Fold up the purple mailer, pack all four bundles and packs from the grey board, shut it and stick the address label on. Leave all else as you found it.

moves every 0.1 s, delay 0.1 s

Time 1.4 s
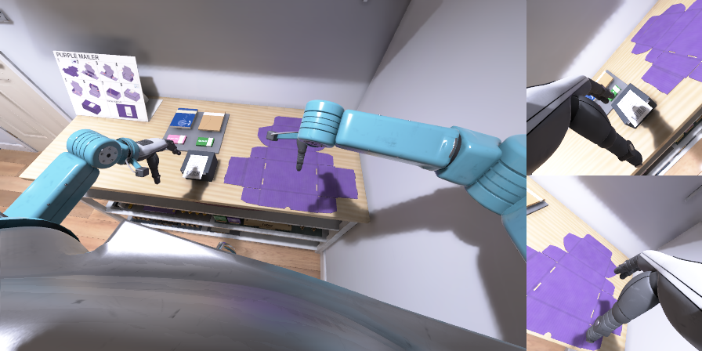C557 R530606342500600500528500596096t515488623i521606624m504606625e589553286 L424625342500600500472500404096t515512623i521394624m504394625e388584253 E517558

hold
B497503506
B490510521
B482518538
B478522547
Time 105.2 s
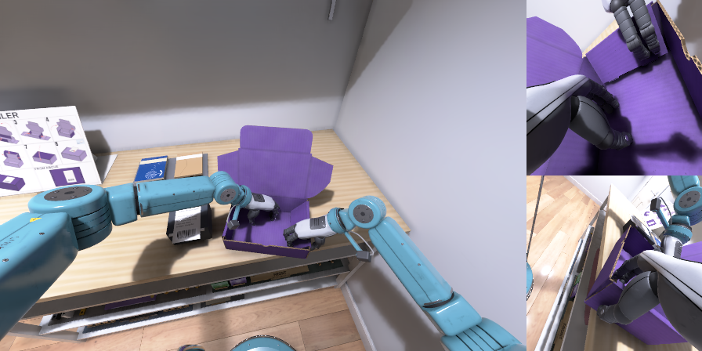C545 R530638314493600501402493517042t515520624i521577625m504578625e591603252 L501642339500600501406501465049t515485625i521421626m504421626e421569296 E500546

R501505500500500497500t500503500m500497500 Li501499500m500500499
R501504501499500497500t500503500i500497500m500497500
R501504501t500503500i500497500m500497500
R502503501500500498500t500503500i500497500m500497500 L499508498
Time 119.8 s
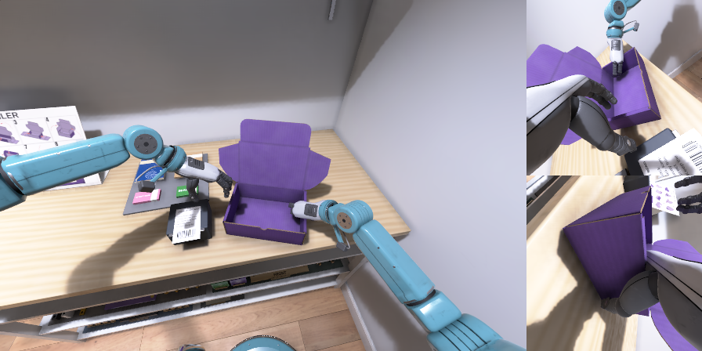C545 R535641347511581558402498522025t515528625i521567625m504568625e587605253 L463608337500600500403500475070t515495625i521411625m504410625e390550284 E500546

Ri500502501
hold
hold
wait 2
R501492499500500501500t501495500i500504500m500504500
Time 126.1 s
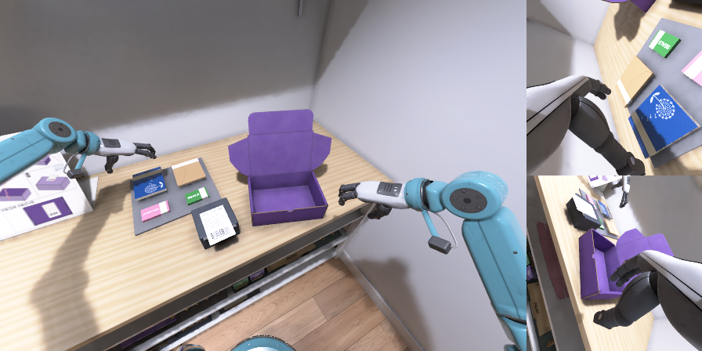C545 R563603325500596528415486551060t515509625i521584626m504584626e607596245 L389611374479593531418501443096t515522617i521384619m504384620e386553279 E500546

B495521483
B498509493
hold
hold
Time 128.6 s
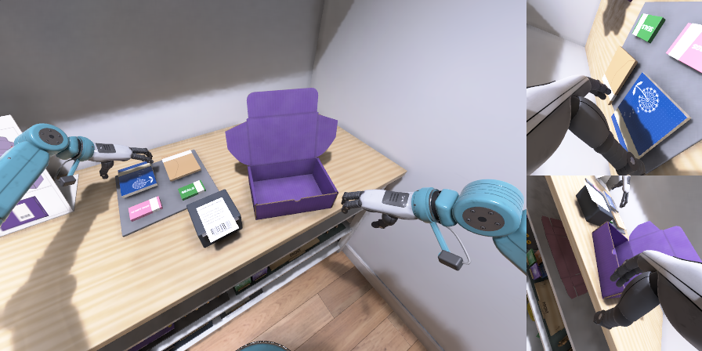C545 R562603318500596527415486551060t515509625i521584626m504584626e626576239 L388610368479593531418501443096t515522617i521384619m504384620e387567272 E500546

L503501504
L501501502501500500500
hold
hold
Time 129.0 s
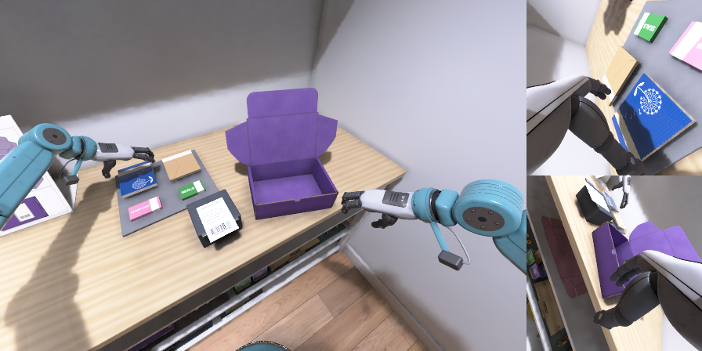C545 R562603318500596527415486551060t515509625i521584626m504584626e626576239 L389611369479593532418501443096t515522617i521384619m504384620e388567273 E500546

L501516500
L503531499
L503532499
L501523500
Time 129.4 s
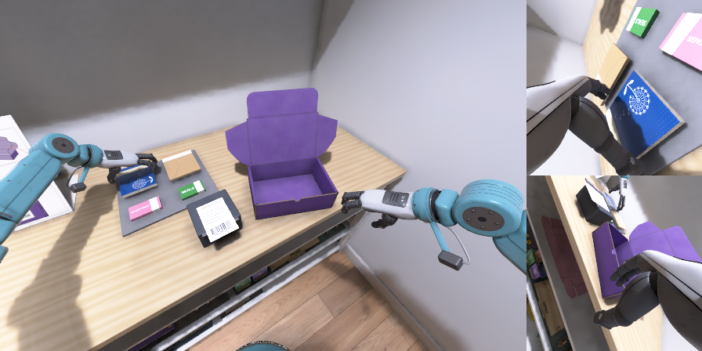C545 R562603318500596527415486551060t515509625i521584626m504584626e626576239 L390620369479593531418501443096t515522617i521384619m504384620e390571273 E500546

L500512500
hold
L500500500
Lt500498502i500505503m500502502
Lt500496503i500507504m500505503
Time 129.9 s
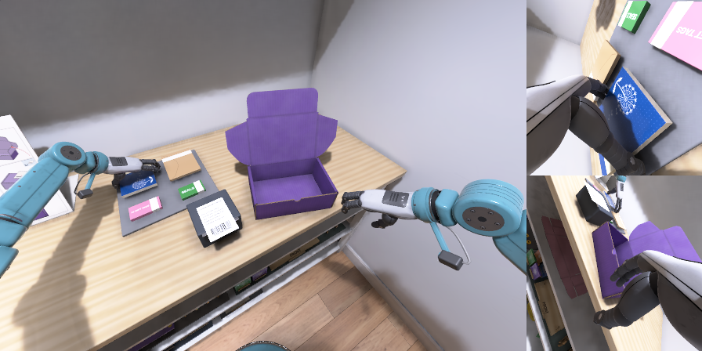C545 R562603318500596527415486551060t515509625i521584626m504584626e626576239 L390623369479593532418501443096t515522617i521385619m504385620e391572273 E500546

Li500508504
Lt500496502i500507504m500506503
Lt500498501i500502501m500505503
Lt500498500m500505502
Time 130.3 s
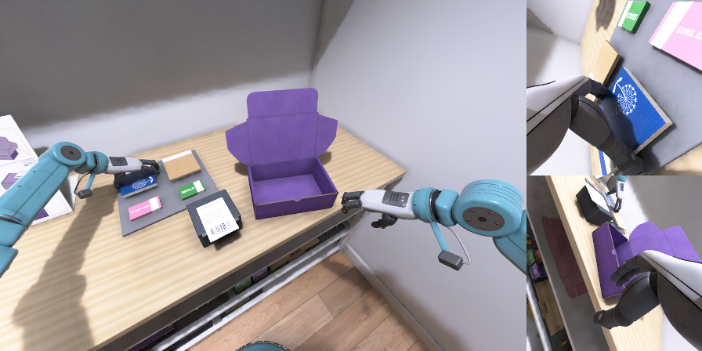C545 R562603318500596527415486551060t515509625i521584626m504584626e625576239 L390623369479593532418501443096t515520620i521390622m505391624e391572273 E500546

Lm500505501
Lm500505500
Lm500505500
Lt500499500m500505500
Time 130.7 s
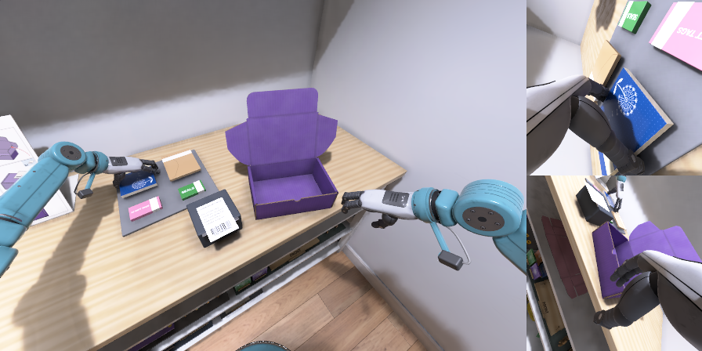C545 R562603318500596527415486551060t515509625i521584626m504584626e625576239 L390623369479593532418501443096t515520619i521390623m505397625e391572273 E500546

Lt500497501i500506502m500501500
Lt500492503i500508503m500501501
hold
Lm500502500
Lt499494501
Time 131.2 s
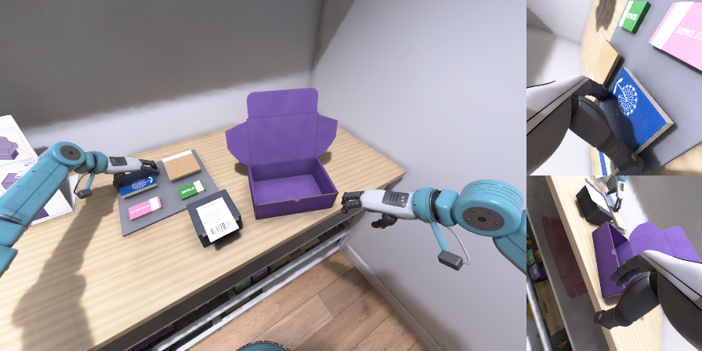C545 R562603318500596527415486551060t515509625i521584626m504584626e626576239 L390623369479593532418501443096t516518620i521391623m505397625e391572273 E500546

hold
hold
hold
L501499500
L500497501
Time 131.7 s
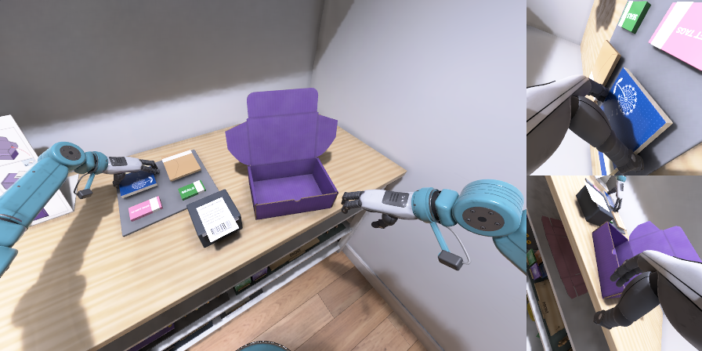C545 R562603318500596527415486551060t515509625i521584626m504584626e626576239 L390623369479593532418501443096t515517620i521391623m505397625e391572273 E500546

L500497501
hold
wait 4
L499499499
hold
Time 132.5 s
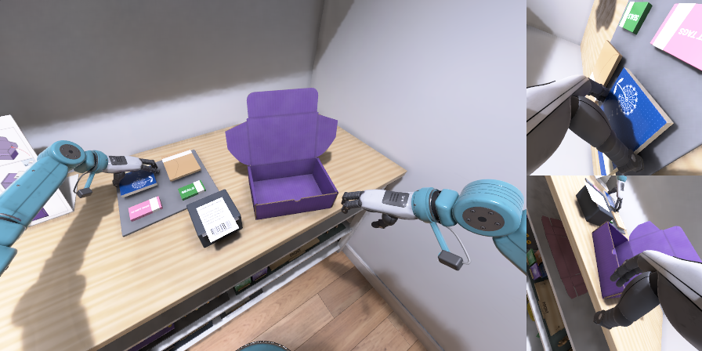C545 R562603318500596527415486551060t515509625i521584626m504584626e626576239 L390622369479593532418501443096t515517620i521391623m505397625e391571273 E500546

L500499500
hold
hold
L502481499
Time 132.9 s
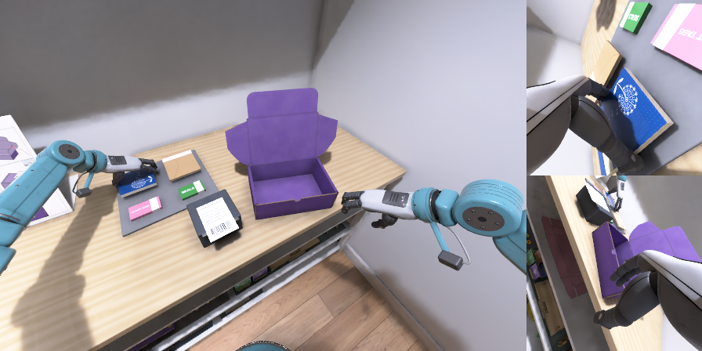C545 R562603318500596527415486551060t515509625i521584626m504584626e626576239 L390622369479593532418501443096t515517620i521391623m505397625e391571273 E500546

L507463497
L522462492500502500500
L538472486499505500500t499496502m500504501
L547480483499507500500
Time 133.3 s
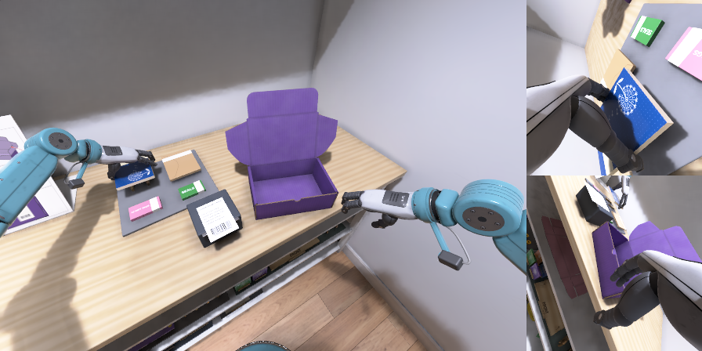C545 R562603318500596527415486551060t515509625i521584626m504584626e626576239 L397609367480593532417501444096t515517620i521391623m505397625e386569269 E500546

L549484481500507499500
L551486481500507499500
L551486481500507500500
L551486482500507500500
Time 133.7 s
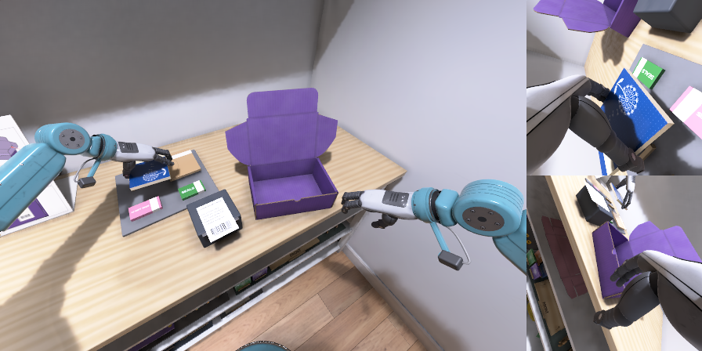C545 R562603318500596527415486551060t515509625i521584626m504584626e626576239 L418602359483592534412501453096t515518620i521391623m505397625e385570267 E500546

L551486482499507499500
L551485482499507499500
L551485482500507499500
L550485482500507500500
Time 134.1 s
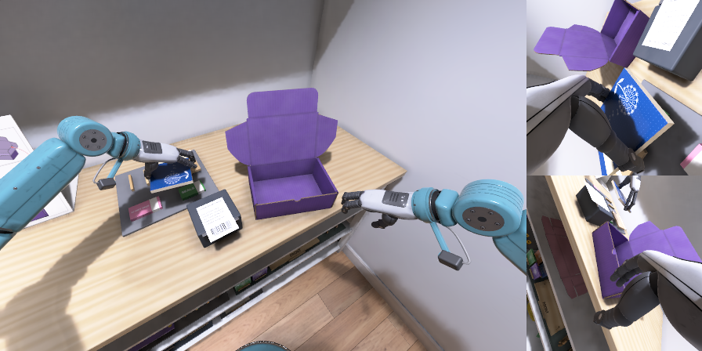C545 R562603318500596527415486551060t515509625i521584626m504584626e626576239 L439596352486593535408501462096t515518620i521391623m505397625e388571270 E500546

L551485481500507500500
L551485482500507500500
L551487484500507500500
L553494491499506499500
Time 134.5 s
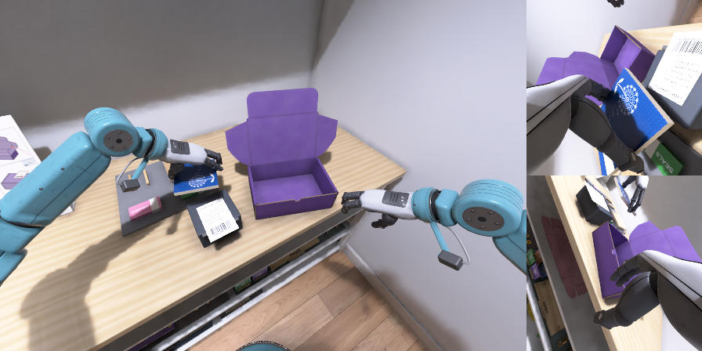C545 R562603318500596527415486551060t515509625i521584626m504584626e626576239 L461590344489592537404501471096t515518620i521391623m505397625e396572278 E500546

L555500498499504499500
L554507506
L553511511
L552514513
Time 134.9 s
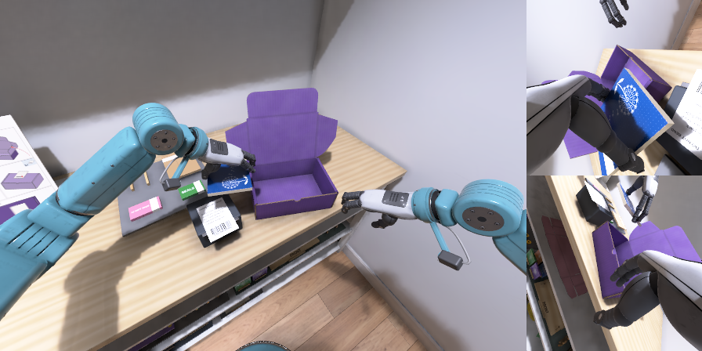C545 R562603318501596527415486551060t515509625i521584626m504584626e625576239 L484591344492593536403501475096t515518620i521391623m505397625e413575288 E500546

L553514514
L553514514
L552514514
L552514514
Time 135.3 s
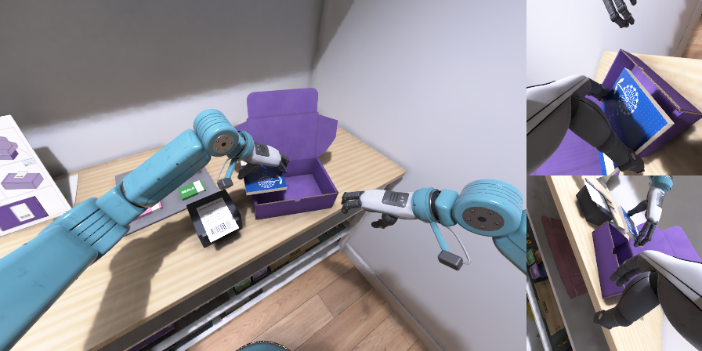C545 R562603318501596527415486551060t515509625i521584626m504584626e625576239 L507597350492593536403501476096t515518620i521391623m505397625e433575294 E500546

L549513513
L531508508501501500500
hold
hold
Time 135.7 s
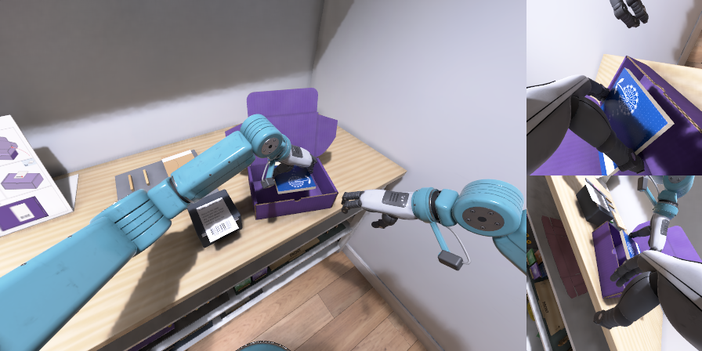C545 R562603318500596527415486551060t515509625i521584626m504584626e625576239 L523601354491593536403500476096t515518620i521391623m505397625e445573295 E500546

hold
hold
hold
L500500501
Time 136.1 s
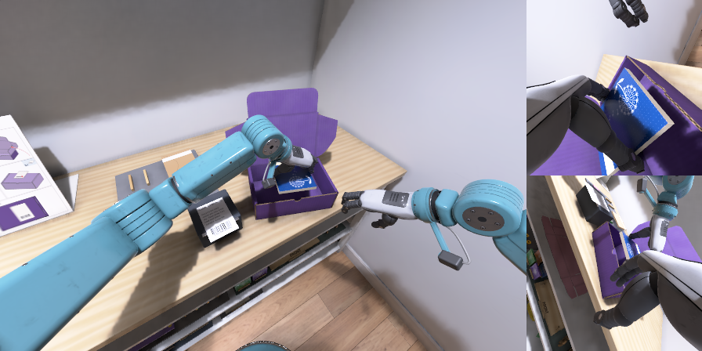C545 R562603318500596527415486551060t515509625i521584626m504584626e625576239 L523601354492593537403501476096t515518620i521391623m505397625e445573295 E500546

hold
Lt499496501
hold
L500500500
hold
L500508500
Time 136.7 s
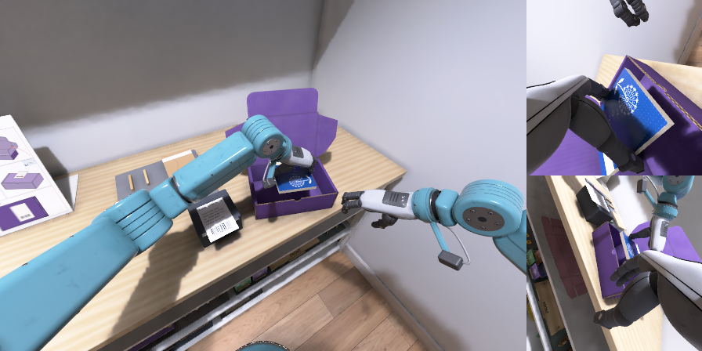C545 R562603318500596527415486551060t515509625i521584626m504584626e626576239 L523601355492593537403501476096t515518620i521392623m505397626e445573295 E500546

L498522501
L497534501
L498540501
L500540500
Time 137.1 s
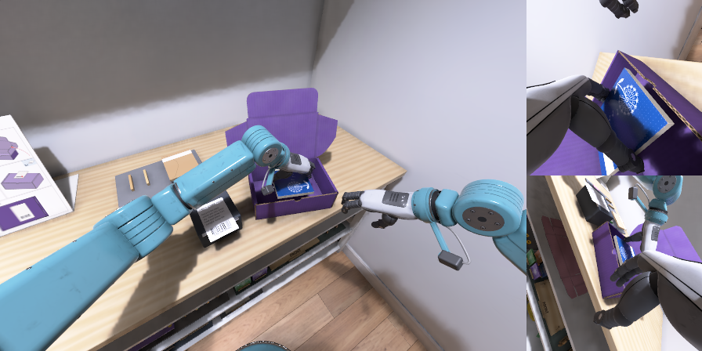C545 R562603318500596527415486551060t515509625i521584626m504584626e626576239 L522612355492593536403501476096t515518620i521392623m505397626e445578292 E500546

L501536500
L500525500t500498500i500503501m500502500
L500512500t501500500i500499500m500501500
Lt500501500m500499500
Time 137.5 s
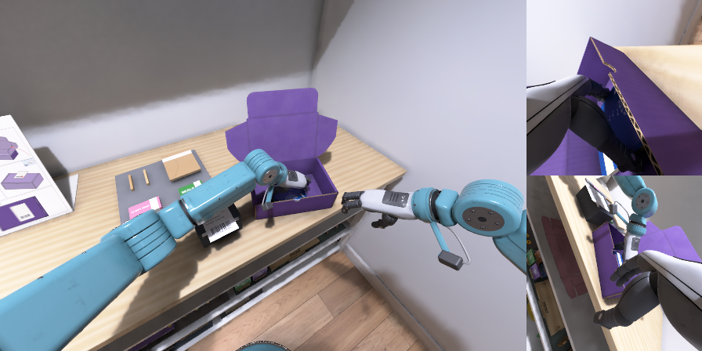C545 R562603318500596527415486551060t515509625i521584626m504584626e625576239 L522625355492593536403501476096t515519619i521391623m505397625e446582289 E500546

Lt500501499i500498499m500498500
Lt499501499i500496498m500497500
Lt500503498i500495497m500496499
Li500492495m500496499
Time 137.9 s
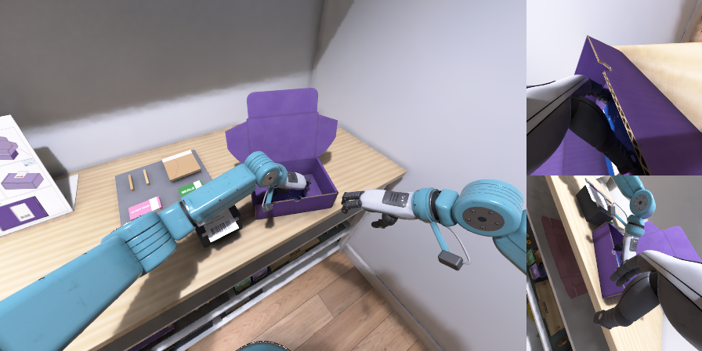C545 R562603318500596527415486551060t515509625i521584626m504584626e626576239 L522625355492593537403501476096t515521618i521392623m505395626e447582289 E500546

Lt500500499i500493496m500497499
Lt500499500i500494496m500497498
Lt501498501i501495497m500494496
Lt500499501i501495497
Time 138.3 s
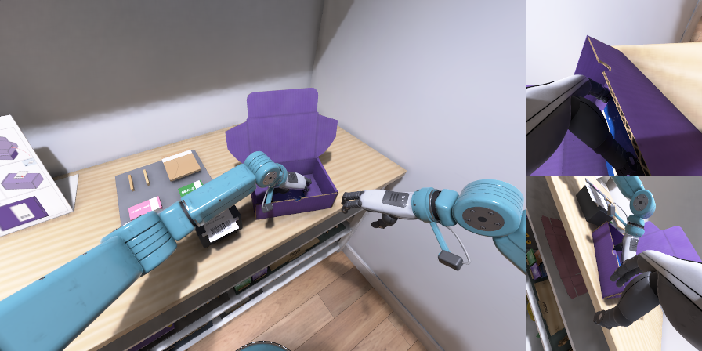C545 R562603318500596527415486551060t515509625i521584626m504584626e626576239 L522625355492593537403501476096t515522617i520388622m505391624e446582289 E500546

Lt501499501
Lt499500500
hold
Lt499500500
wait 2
L500477500
